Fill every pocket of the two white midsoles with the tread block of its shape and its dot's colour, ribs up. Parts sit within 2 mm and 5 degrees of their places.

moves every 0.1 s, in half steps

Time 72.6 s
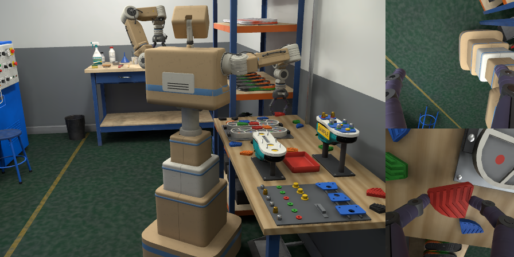C518 R626650780500600500402500478055t500464646i500535646e625558731 L445571848500600500587500451126t500575646i500426647e406505808

R500498496 B504520460
B502512476
hold
hold
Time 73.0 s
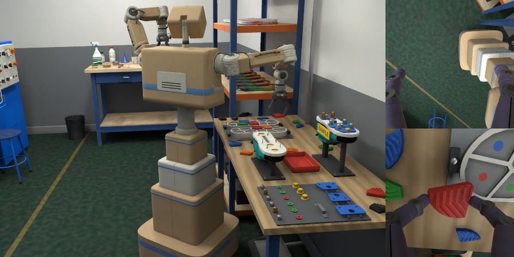C518 R624650773500600500401500486055t500464646i500535646e619558724 L449571855500600500583500444126t500575646i500426647e407505818

hold
hold
hold
hold
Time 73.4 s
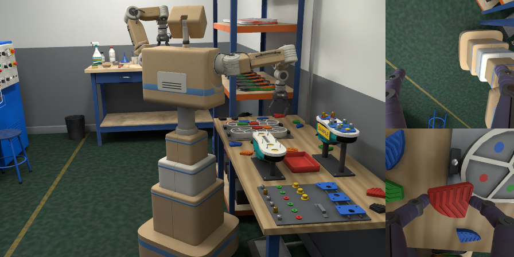C518 R624650773500600501401500486055t500464646i500535646e619558724 L449571854500600500583500444126t500575646i500426647e407505818

hold
hold
R498484496
R492472495500504500500
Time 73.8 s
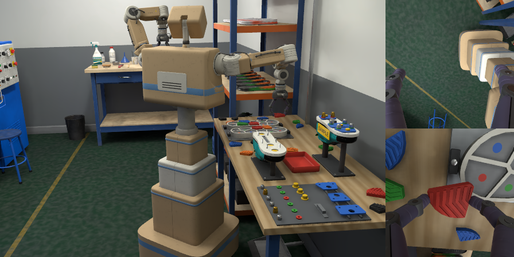C518 R624649773500600501401500487055t500464646i500535646e619557723 L449571854500600500583500444126t500575646i500426647e407505818

R475480482500522500500
R457498465500538500500
R449510460500546500500
R451518460500544500500
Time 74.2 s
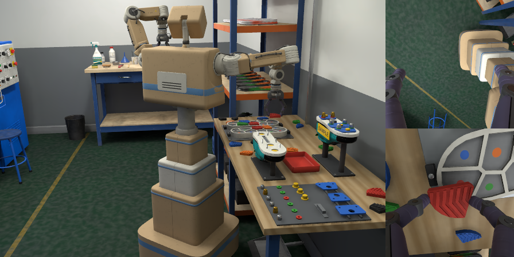C518 R615649766501600501401501514055t500464646i500535646e620558717 L449571854500600500583500444126t500575646i500426647e407505818

R468522472500530502500
R485522487
R494514496
R498504500500500500500
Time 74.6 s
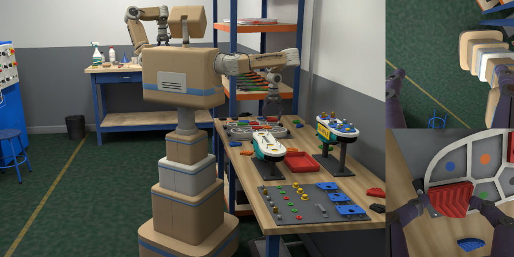C518 R612653763500600501403500523055t500464646i500535646e621561715 L449571855500600500583500444126t500575646i500426647e407505818

R498498498
R498496498
hold
hold
R498498498502500500500
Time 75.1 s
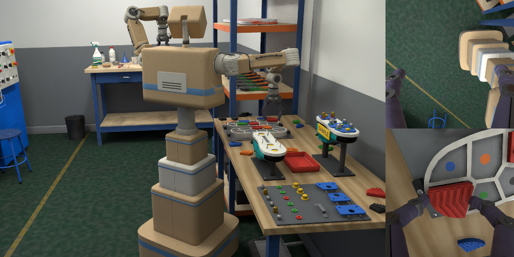C518 R612653763500600501403500523055t500464646i500535646e621561715 L449571854500600500583500444126t500575646i500426647e407505818

R498500498
R498504498502500500500
R498504498
R498502498
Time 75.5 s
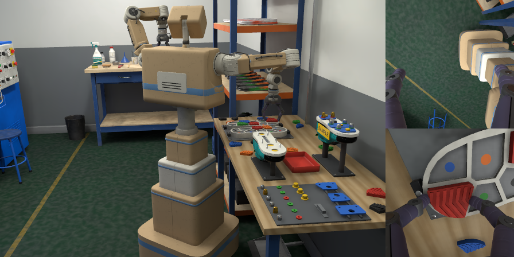C518 R612655763500600502403499523055t500464646i500535646e621562714 L449571854500600500583500444126t500575646i500426647e407505818

hold
hold
Rt500507499i500490498
Rt500502500i500496500
Rt500499500i500501500
Rt500497500i500503500
Rt500497500i500503500
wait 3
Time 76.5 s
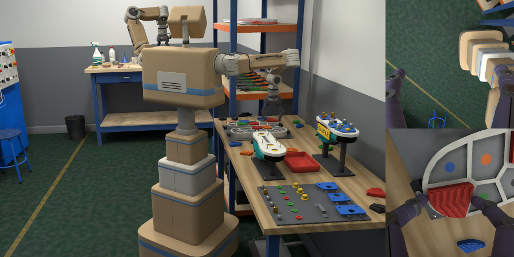C518 R612655763500600502403499523063t500460646i500539647e621562714 L449571854500600500583500444126t500575646i500426647e407505818

R498494500
R498488500
R498482500498500500500
R500480498
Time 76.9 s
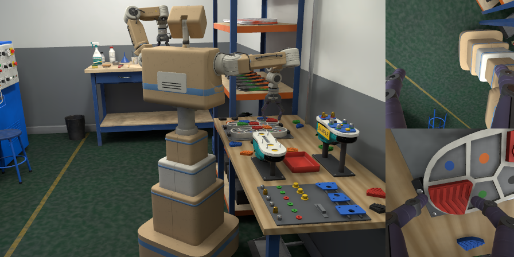C518 R612652763500600501403500523063t500460646i500539647e621561715 L449571854500600500583500444126t500575646i500426647e407505818

R498484498498500500500
R498490498
hold
hold
hold
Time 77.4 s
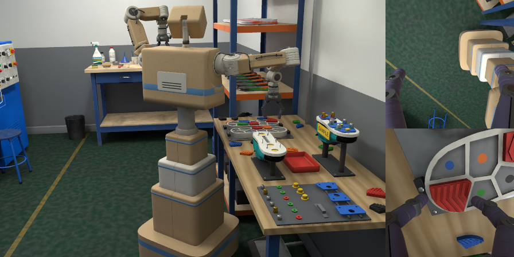C518 R612651763500600501403500523063t500460646i500539647e621560715 L449571854500600500583500444126t500575646i500426647e407505818

R498496500t500512500i500488500
R498494500
Rt500512500i500488500
Rt500504499i500494499
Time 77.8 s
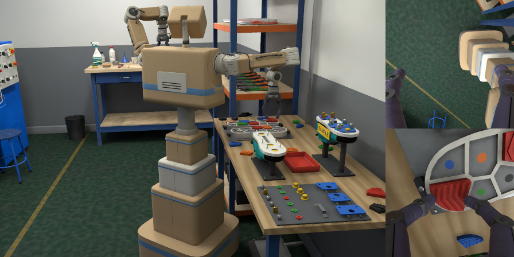C518 R612650764500600501403500523038t500473646i500527647e621560715 L449571854500600500583500444126t500575646i500426647e407505818

Rt500515495i500479493
R498498500498500500500t500505499i500493499
Rt500513497i500483495
R498500500t500495502i500508503
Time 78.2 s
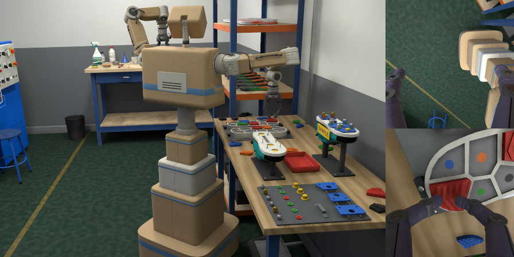C518 R612651764500600500403500523012t500484643i500512643e620560716 L449571855500600500583500444126t500575646i500426647e407505818

R498500500t500494502
R498500500
R498506498
R498512498
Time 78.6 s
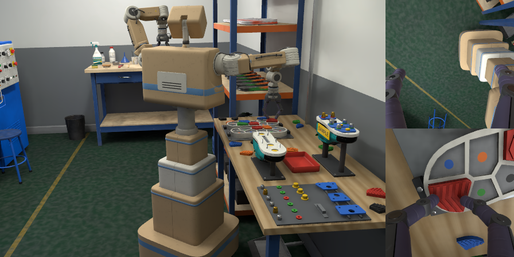C518 R612652764500600500403500523030t500476646i500523646e620561716 L449571854500600500583500444126t500575646i500426647e407505818

R500512500
R500514502i500501501
R500512498t500502500i500498500
R497514492t500505499i500493499
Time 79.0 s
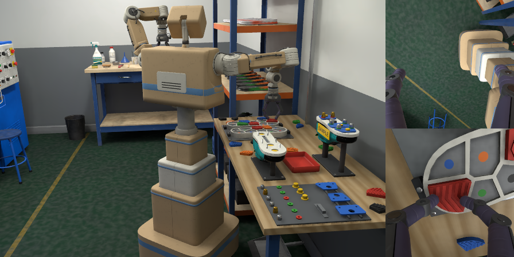C518 R612652764500600500403500524030t500476645i500522646e620561717 L449571854500600500583500444126t500575646i500426647e407505818

R498518494t500509498i500487497
R500520496t500511497i500485496e499504508
R496520498500500502500i500490497
Rt500497503i500511504
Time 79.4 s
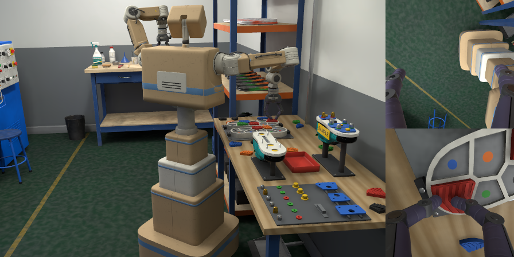C518 R613653764502600500403502524012t500480643i500509642e620560717 L449571854500600500583500444126t500575646i500426647e407505818

Rt500495504
Rt500494504
Rt500495504i500512504
Rt500495503i500513503
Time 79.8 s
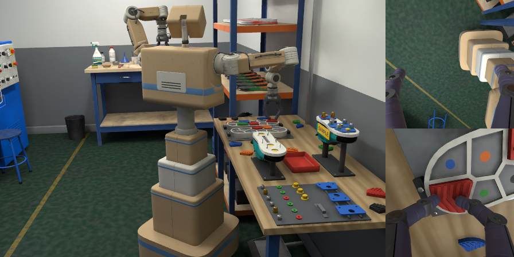C518 R612653764502600499403502524021t500478645i500516645e620560718 L449571855500600500583500444126t500575646i500426647e407505818

R502500498500500500500t500495503i500514503
Ri500514503
R500502498t500496502i500512503
Rt500501499
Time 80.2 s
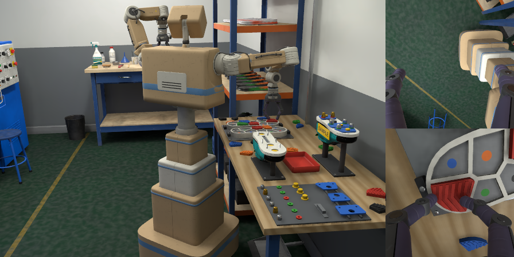C518 R613652764503600499403503524033t500473648i500522645e620560718 L449571855500600500583500444126t500575646i500426647e407505818

Rt500502499i500510503
Rt500498499i500515503
Rt500492499i500522502
R496498500i500524502
